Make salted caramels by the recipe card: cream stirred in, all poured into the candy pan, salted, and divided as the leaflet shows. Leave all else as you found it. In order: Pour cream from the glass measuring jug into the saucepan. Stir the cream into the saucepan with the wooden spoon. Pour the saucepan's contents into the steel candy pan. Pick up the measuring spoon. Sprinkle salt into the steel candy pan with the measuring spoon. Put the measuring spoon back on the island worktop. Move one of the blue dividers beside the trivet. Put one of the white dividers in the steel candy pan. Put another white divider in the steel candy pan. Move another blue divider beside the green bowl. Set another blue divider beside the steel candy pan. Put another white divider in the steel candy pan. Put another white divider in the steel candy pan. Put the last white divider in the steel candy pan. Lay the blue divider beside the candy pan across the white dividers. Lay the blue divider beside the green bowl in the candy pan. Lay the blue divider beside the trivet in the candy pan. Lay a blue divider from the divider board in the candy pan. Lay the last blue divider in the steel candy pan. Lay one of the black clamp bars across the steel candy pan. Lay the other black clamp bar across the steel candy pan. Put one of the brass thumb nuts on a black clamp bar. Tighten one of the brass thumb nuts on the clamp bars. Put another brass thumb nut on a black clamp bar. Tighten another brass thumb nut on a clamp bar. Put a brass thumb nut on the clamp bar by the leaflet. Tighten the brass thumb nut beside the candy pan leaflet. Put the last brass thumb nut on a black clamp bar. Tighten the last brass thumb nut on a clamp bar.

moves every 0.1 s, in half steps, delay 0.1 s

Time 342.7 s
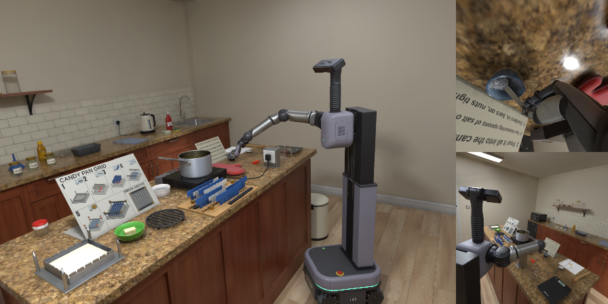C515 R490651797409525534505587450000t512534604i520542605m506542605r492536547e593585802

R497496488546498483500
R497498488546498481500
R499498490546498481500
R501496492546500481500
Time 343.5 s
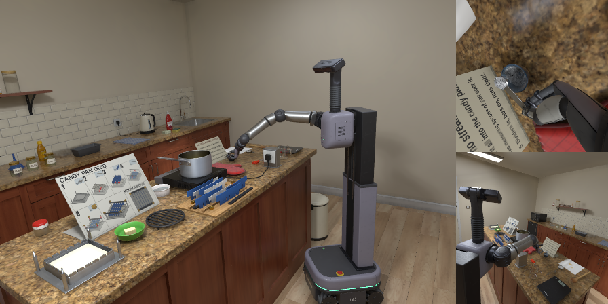C515 R489650795414522545527596505000t512534604i520542605m506542605r492536547e583583783

R502462498481500512500
R502460496472500517500
R500468496474500513500
R500478496483500508500
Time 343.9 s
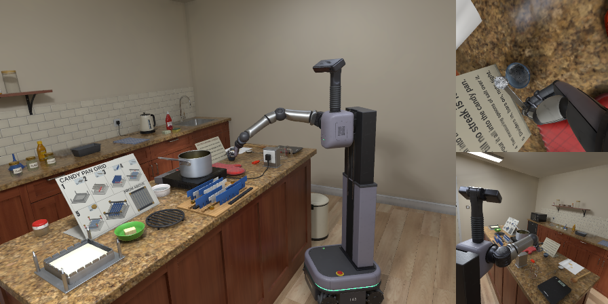C515 R489644795413521544523597499000t512534604i520542605m506542605r492536547e585580786

hold
hold
hold
hold
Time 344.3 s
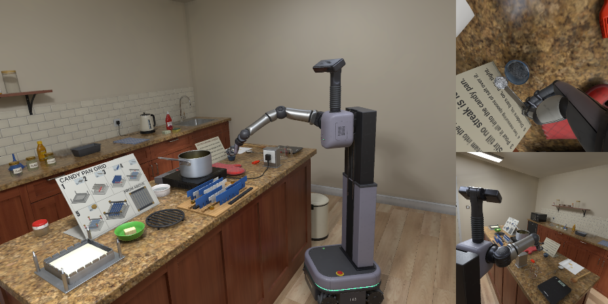C515 R489642794412521543520598492000t512534604i520542605m506542605r492536547e587578789

hold
hold
R517460488
R533424477
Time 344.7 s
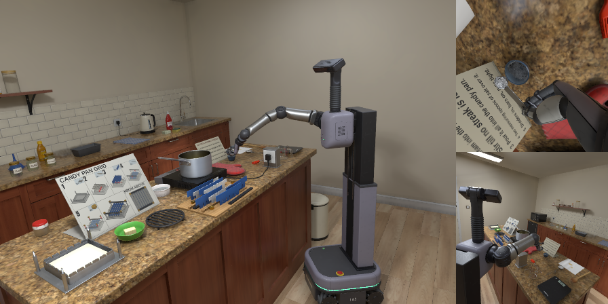C515 R489642794412521543520598492000t512534604i520542605m506542605r492536547e587578789

R543396470500500502500
R548392467e541430527
R548392469e542438525
R546392469e542442521
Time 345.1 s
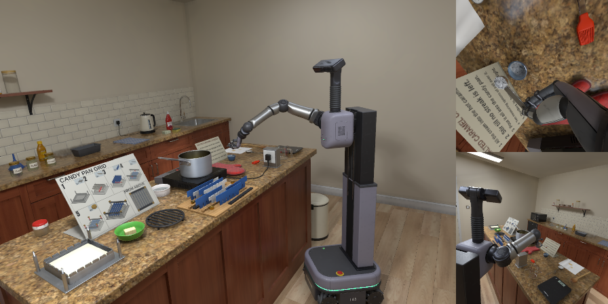C515 R495627790412521542519598492000t512534604i520542605m506542605r492536547e592566793

R546392469e543444515
R546390467e541446508
R546392467e540450506
R544398468e538456504
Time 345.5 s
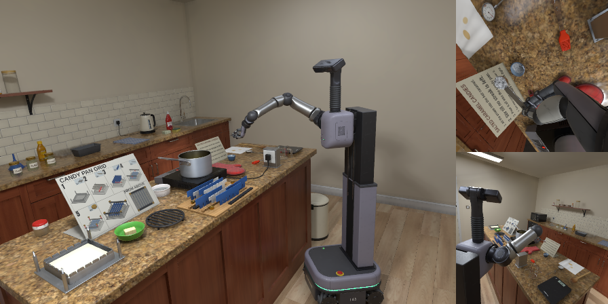C515 R503608785412521542519598491000t512534604i520542605m506542605r492536547e600556796

R530430479
R515464490
hold
hold
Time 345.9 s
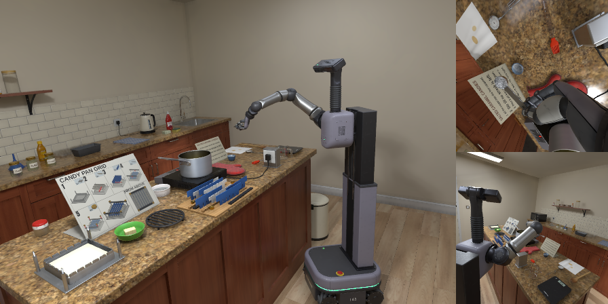C515 R509594781412521542519598491000t512534604i520542605m506542605r492536547e605550796

hold
hold
B503503501
B508508502
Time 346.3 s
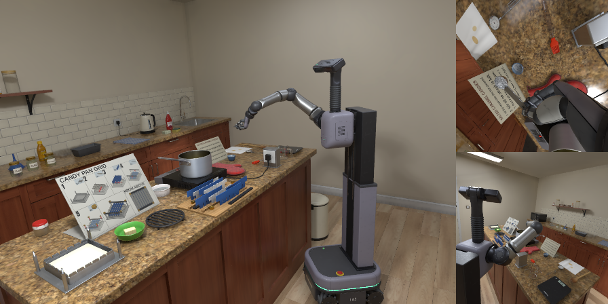C515 R509594781412521543519598491000t512534604i520542605m506542605r492536547e605550796

B514515504
B519521506
B524527508
B529531509
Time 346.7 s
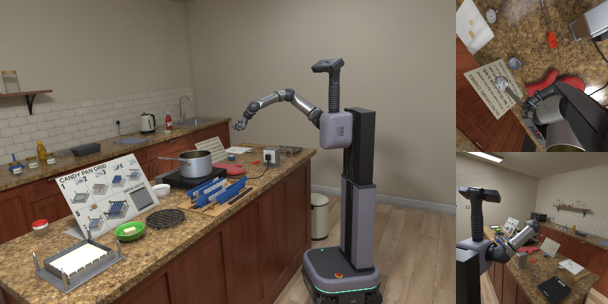C515 R503594773411521541519598492000t512534604i520542605m506542605r492536547e599550789

B533536510
B537540511
B541544512
B543547513
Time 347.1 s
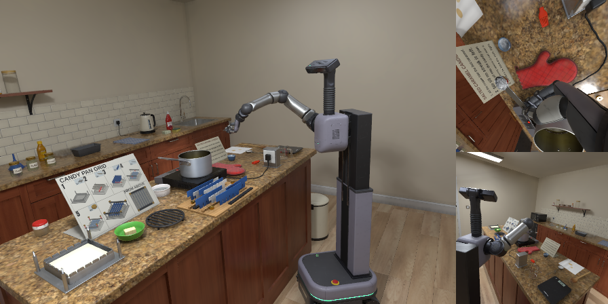C515 R489594752410521539519598492000t512534604i520542605m506542605r492536547e584550771

B545550514
B547552515
B548552515
B548552515
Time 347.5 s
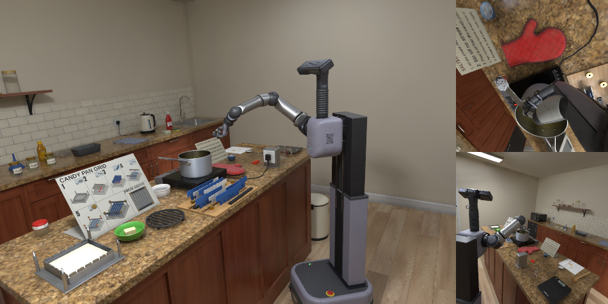C515 R469594722409521535520598493000t512534604i520542605m506542605r492536547e564550745

B547552514
B546551514
B544548514
B542546513
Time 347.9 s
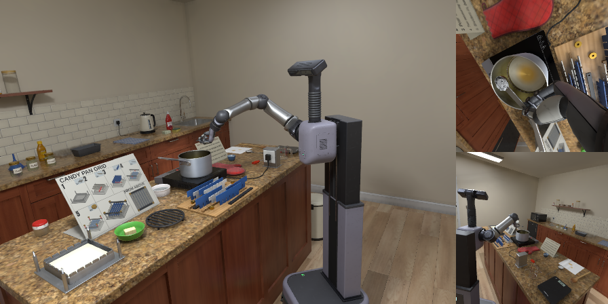C515 R450594689407521531520598494000t512534604i520542605m506542605r492536547e545550716

B539542512
B535538511
B531534509
B526529508
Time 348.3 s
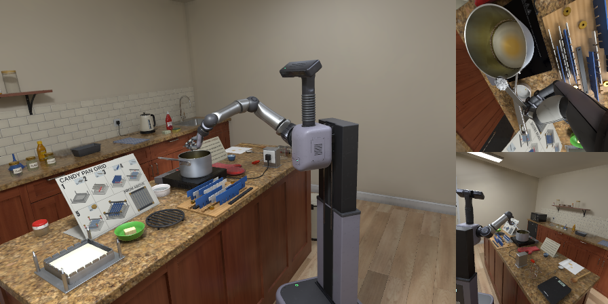C515 R436594661406521528520598495000t512534604i520542605m506542605r492536547e529550692

B521523507
B516518505
R504498502 B511512503
B506505501
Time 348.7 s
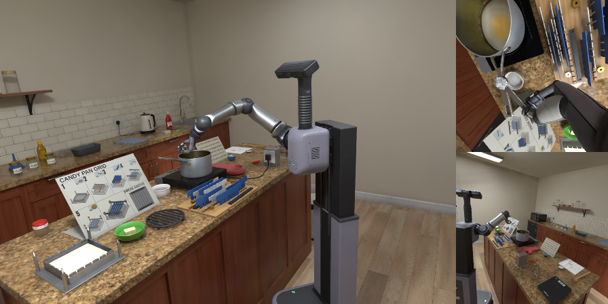C515 R429594644406521526520598495000t512534604i520542605m506542605r492536547e521550678

B504503501
B507505502
Rt504531483i495483491m498485491 B513510503
B520515505
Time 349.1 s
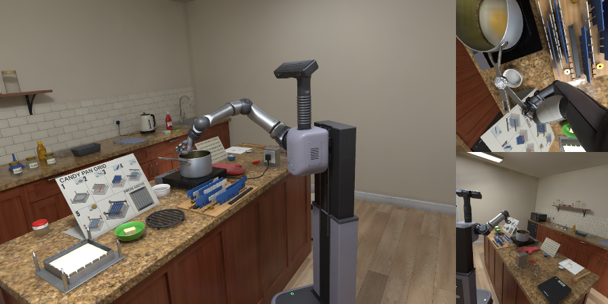C515 R427594642405521525520598495000t512534604i520542605m506542605r492536547e518550674

B526520507
B532525508
B538529509
B542532511
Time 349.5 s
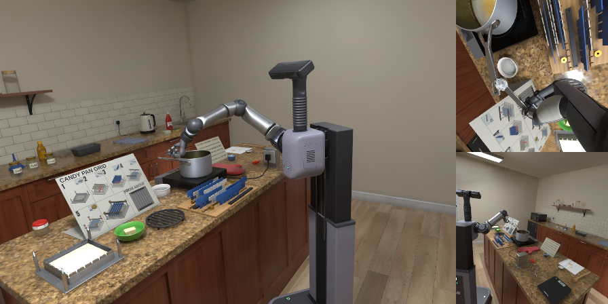C515 R418594627405521523520598496000t512534604i520542605m505543606r492536547e509550662

B546535512
B550538513
B553540513
B554542514
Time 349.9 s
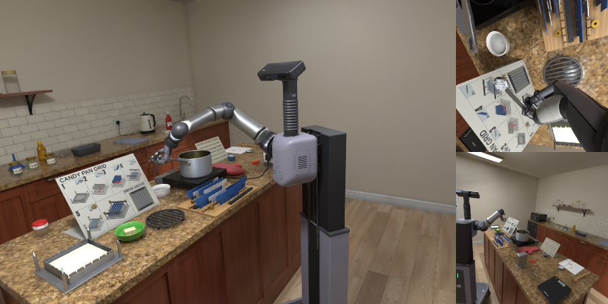C515 R402594601404521520520598496000t512534604i520542605m505543606r492536547e492550639

B555543514
B556543514
B556543514
B555543514
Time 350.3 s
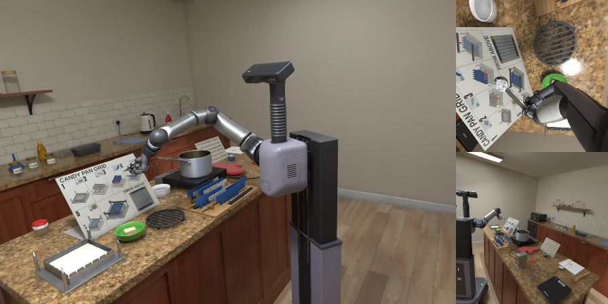C515 R384594569403521516521598497000t512534604i520542605m505543606r492536547e473550611

B553541514
B550539513
B547536512
B543533511
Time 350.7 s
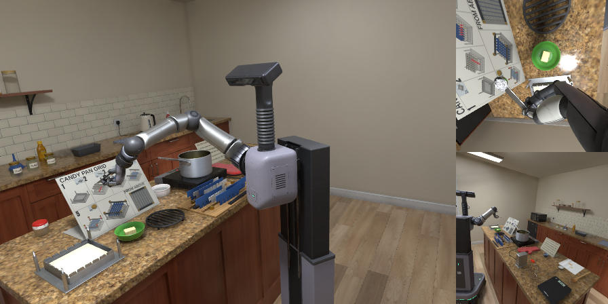C515 R368594537403521512521598498000t512534604i520542605m505543606r492536547e455550582

B539529510
B534526509
B528521507
B522517505
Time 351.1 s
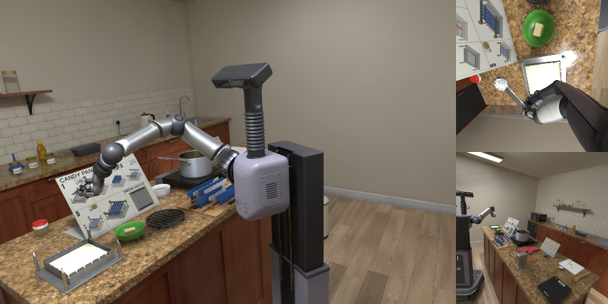C515 R357594513403521509521598499000t512534604i520542605m505543606r492536547e443550561

B516512504
B509507503
hold
hold
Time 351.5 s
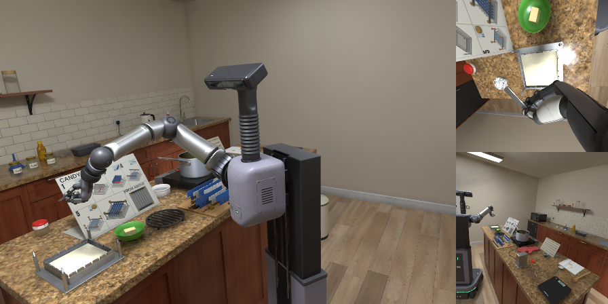C515 R353594502402521508521598499000t512534604i520542605m505543606r492536547e438550552

R501528474498506502500 B500500500
R494558439498514504500
R489582412498518504500
R490586408498518504500
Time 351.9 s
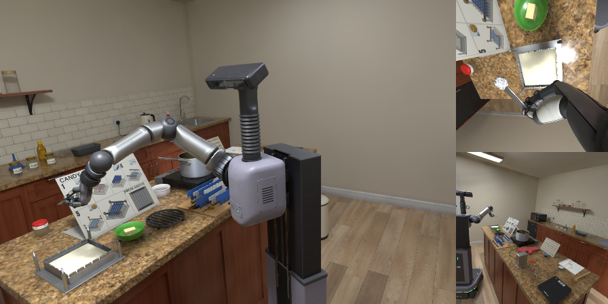C515 R353599499403520511520598497000t512534604i520542605m505543606r492536547e436550546

R493586415496518504500e471550398
R495584419496518504500e474562401
R494580421496518504500
R496572425498516504500
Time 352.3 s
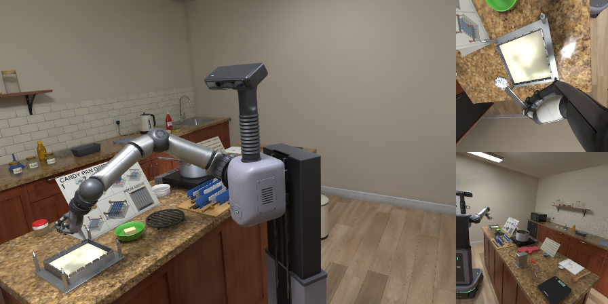C515 R351614483404518522517598493000t512534604i520542605m505543606r492536547e430559527

R498552445498512504500
R501528470
R503508490
hold
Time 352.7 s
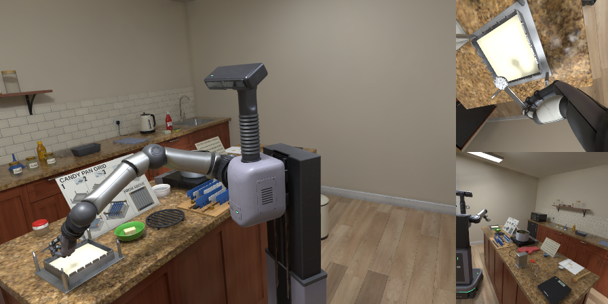C515 R350625473406517530515598490000t512534604i520542605m505543606r492536547e429568514

hold
hold
hold
hold
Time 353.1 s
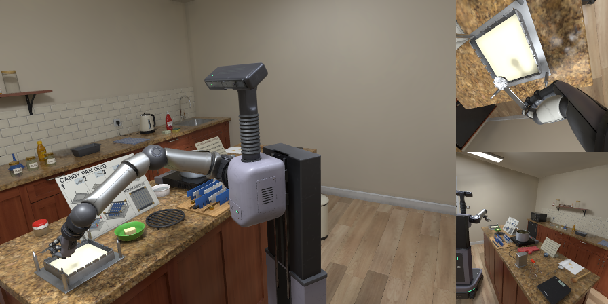C515 R350625473406517530515598490000t512534604i520542605m505543606r492536547e429569514

hold
hold
hold
R502498500
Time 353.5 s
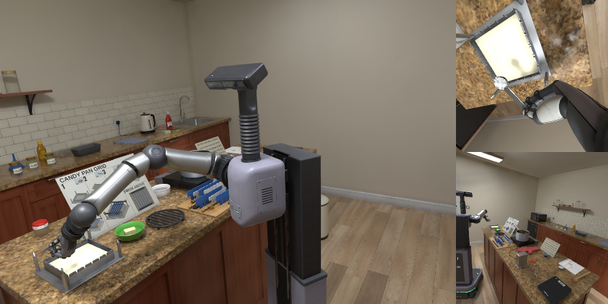C515 R350625473406517530515598490000t512534604i520542605m505543606r492536547e429569514

Rt506531482
hold
hold
R497500506484500496500
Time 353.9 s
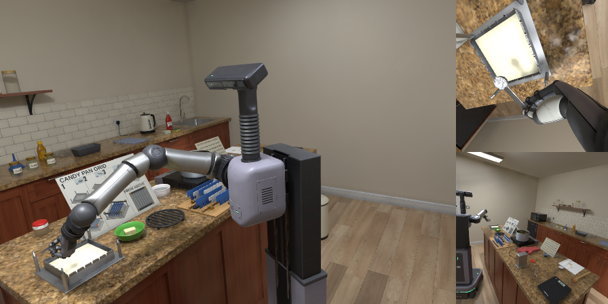C515 R350625473406517530515598490000t512534604i520542605m505543606r492536547e429569514

R493504509467500492500
R493506511453500489500
R495506512449500487500
R499506510447500486500e486504577
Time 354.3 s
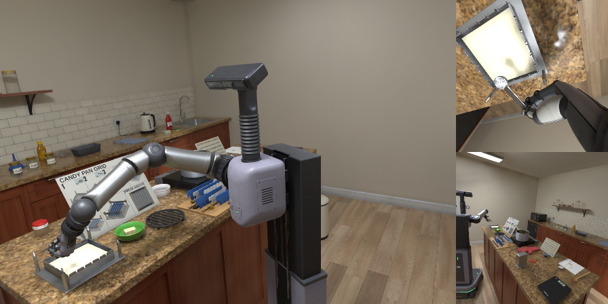C515 R348627474407525526518595475000t512534604i520542605m505543606r492536547e428568520

R499506510447500486500
R503508512447500486500
R506506519451500487500
R515502530461498490500
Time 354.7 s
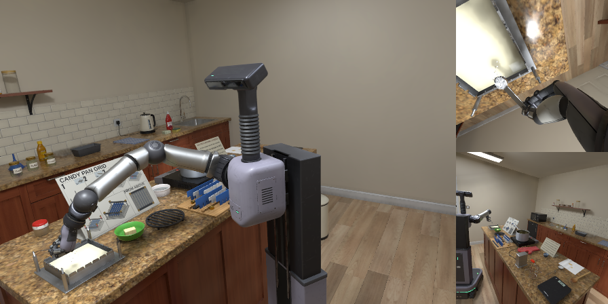C515 R348629476410540516526579445000t512534604i520542605m505543606r492536547e426569533

R526496541473498493500
R533492550480500496500
R535492552486500497500
R535492550486500497500e520502579
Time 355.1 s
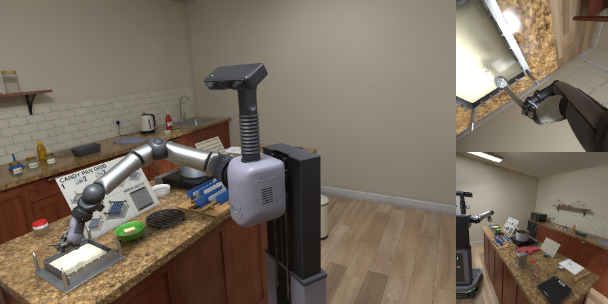C515 R351629482412547506530565431000t512534604i520542605m505543606r492536547e427569548

R533494550488500497500i494482490
R527492551486500497500
R517492552486500497500
R495492548486500497500
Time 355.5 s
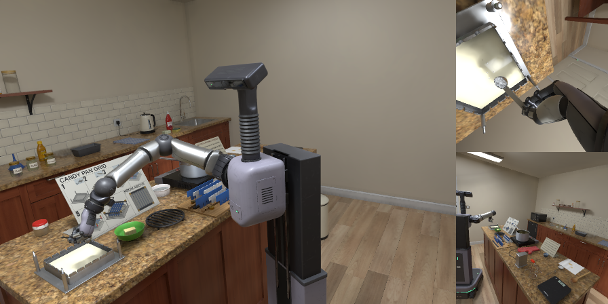C515 R357628491413549502531559425000t512534604i520542605m505543606r492536547e430569561

R473494541486500497500
R457494528485500494500
R452494513485500494500
R455494491482500496500
